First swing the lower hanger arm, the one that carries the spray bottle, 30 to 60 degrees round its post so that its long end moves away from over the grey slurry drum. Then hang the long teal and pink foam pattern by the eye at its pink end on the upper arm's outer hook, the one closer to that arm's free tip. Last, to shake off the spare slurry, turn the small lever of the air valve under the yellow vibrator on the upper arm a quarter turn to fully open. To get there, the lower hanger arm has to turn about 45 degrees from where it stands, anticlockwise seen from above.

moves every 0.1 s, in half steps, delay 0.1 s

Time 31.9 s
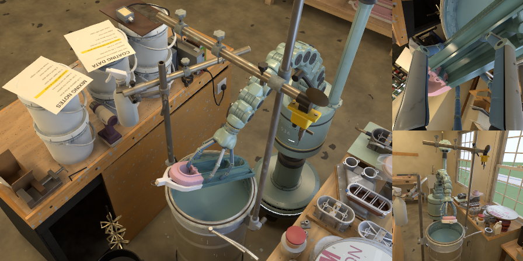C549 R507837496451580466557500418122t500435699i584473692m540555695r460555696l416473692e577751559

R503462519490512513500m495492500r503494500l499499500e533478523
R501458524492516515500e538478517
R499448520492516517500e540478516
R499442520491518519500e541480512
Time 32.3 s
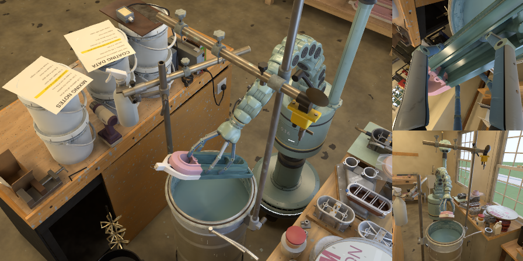C549 R507827501439571466549500413119t500436699i584473692m539554695r461554695l416473692e584747563

R496432516491518521500e541480510
R494418511489520521500e537478509
R495410509491520523500m495493500r504494500e531480508
R495406503493518523500m494492500r505492500e523482509
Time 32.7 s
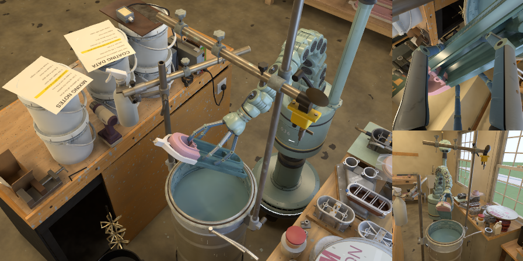C549 R505810504424558470536500407117t500436699i584473692m538553695r461553695l416473692e592742566

R498406498493514523500m494491500r506492500e517486508
R501412494493510519500m494491500r505492500e513488508
R503424494496508516500r504493501l499499500e510490503
R503438492496506514500m495492501r503493501l499499500e508494501
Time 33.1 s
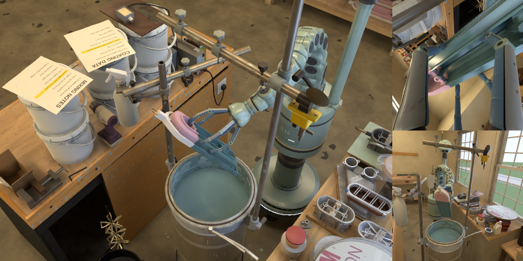C549 R504793503416547473530500405115t500436699i584473692m537551695r462552695l416473692e595740568

R503454492499502510500e506496501
R503472496499502508500e504498501
R502486500e502498498
Re502500498
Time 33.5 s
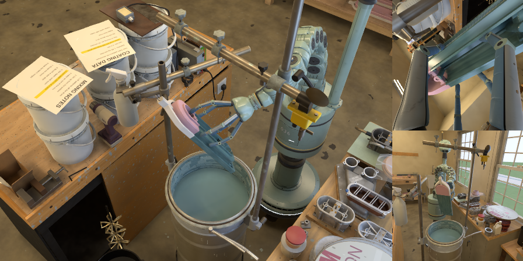C549 R504784503412541475528500404114t500436699i584473692m537551696r463551696l416473692e595739568

R500500498
hold
hold
R503496506500500502500t500508500m497496500r502497500
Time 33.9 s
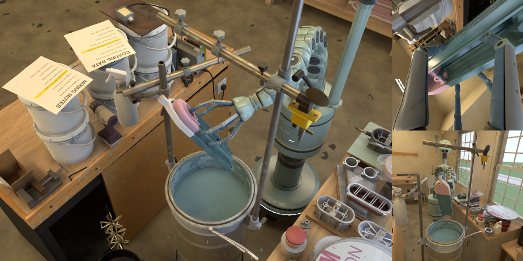C549 R504784502412541475528500404113t500436699i584473692m537550696r463551696l416473692e596739568

R504494515497498508500
R508486531494498513500
R510480548493498521500t500508500
R514470562490498527500
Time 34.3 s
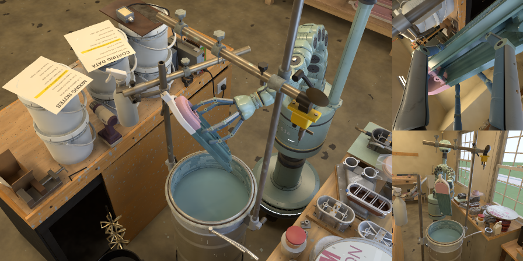C549 R505782507410533473529499404114t500436699i584473692m537550696r463551696l416473692e601738573

R514468573490498531500t500505500m498498500r501498500e559500541
R510466574490500531500e543506540
R503460563490498531500e519510539
R494454542490498527500
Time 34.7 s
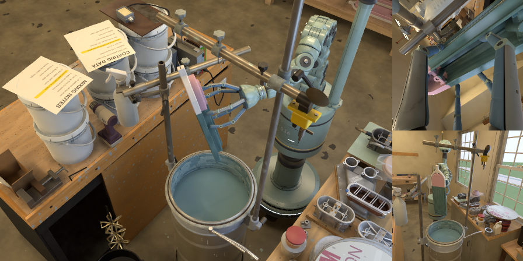C549 R508774521405510469531499405115t500435698i584473692m537551696r463551696l416473692e610739582

R485448522491500523500
R479454509491502519500t500504500m498498500
R478458501494500517500
R480466499496500514500r502498500
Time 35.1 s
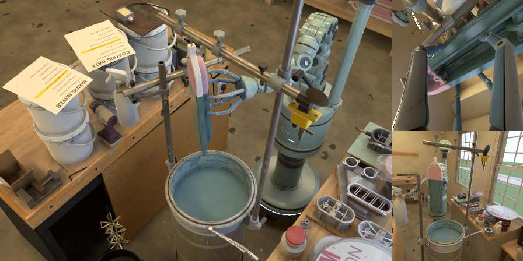C549 R504763526405493469532498405116t500434698i584473692m537551696r463552696l415472692e607740584

R486476498497500510500m498498500r502499500
R492486499m498498500
hold
hold
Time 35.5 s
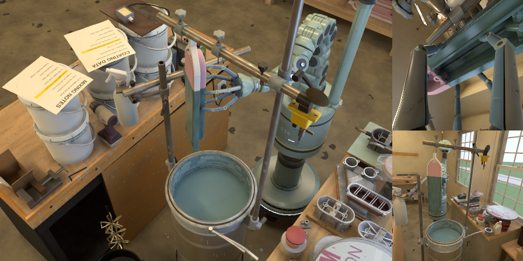C549 R502758525406487468532498405117t500433698i584473692m537551696r462552696l415472692e605740583

hold
R498500498
R495500493500502502500
R488500488502502502500
R484502484t500504500m499499500r501499500
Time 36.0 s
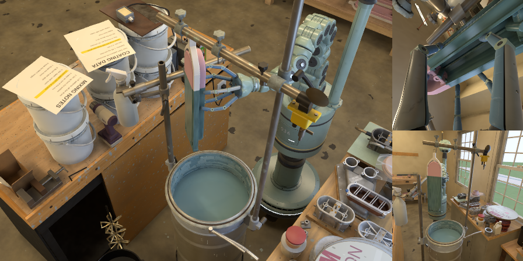C549 R501758524406486469531499405118t500433698i584473692m537552696r462552696l415472692e604741581

R482502481502500502500
R483502479502500502500
R486504482502500502500
R488504486
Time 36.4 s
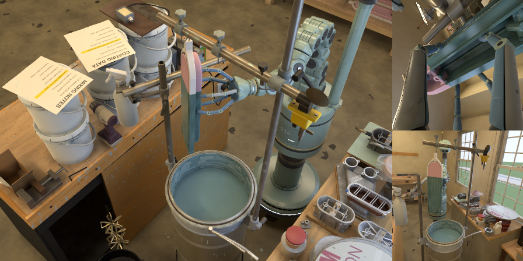C549 R497758520406486469531500405119t500432698i584473692m538552695r462552696l415472692e601742577

R489504488
R491504491
R495506493
R497508495
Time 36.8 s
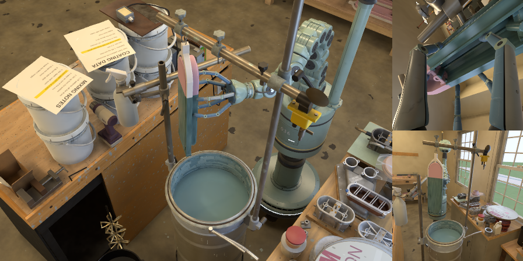C549 R495759518406486469531501405119t500432698i584473692m538552695r462553696l415472692e599743575

R498510498
R500510498
R500508498
R500508500
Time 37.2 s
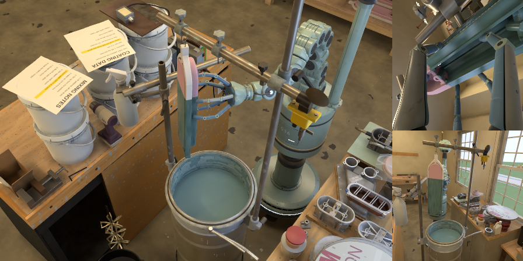C549 R495762518406485469531501405120t500431698i584473692m538552695r462553696l415472692e599744574

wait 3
Rt500501501m502502500r498502500
hold
Rr498502500
Rt500499500m502502500r498502500
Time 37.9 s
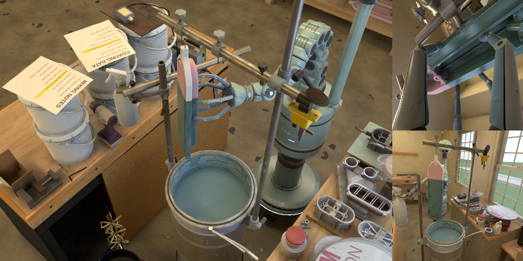C549 R495762518406485469531501405124t500431698i584473692m540555695r460555696l415472692e598744574

Rm502502500r498502500
Rt500498500m502502500r498502500
Rm502502500r498502500
Rm502502500r498502500
Rt500499500m502502500r498502500
Rm502502500r498502500
Rt500499500m502502500r498502500
Rr498502500
Rt500501501m502502500r498502500
Rm502502500r498502500
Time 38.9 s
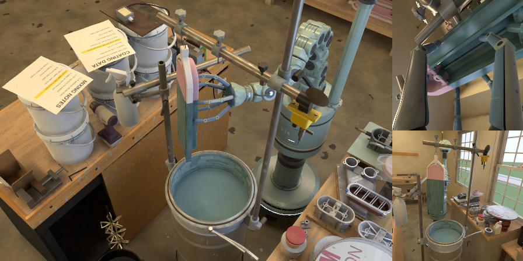C549 R495762518406485469531501405140t500426699i584473692m546563695r454563696l415472692e598744574

Rt500501500
Rt500498500m502502500
hold
Rt500498500r499501500
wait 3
Rm500501500
Rr499501499
hold
Rm500501499
Rt500488493m507509496r494508497
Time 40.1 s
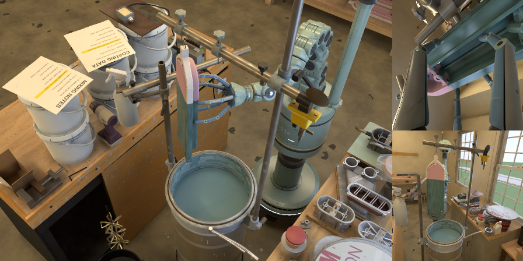C549 R495762518406485469531501405149t500421698i584473692m548566695r452566695l415472692e598744574

Rt500500495i484505503m496494500r505494500l516505503
Rt500515497i466511503m483477502r517477501l534511503
Rt500496498i503499499m501502498r498503498l498499499
R502502500t500491498m507510497r493510497l487496497
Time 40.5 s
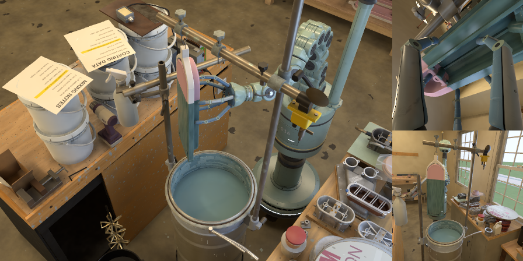C549 R495762518406485469531501405142t500419693i562480695m544561695r455561694l428477694e598744574

R512504502t500491498m510514496r490513496l485495497
R522502505t500496499m504506498r496506498l493498498
R535502509t500501500m500501500r500501500l499500500
R547500511498500500500l502501500
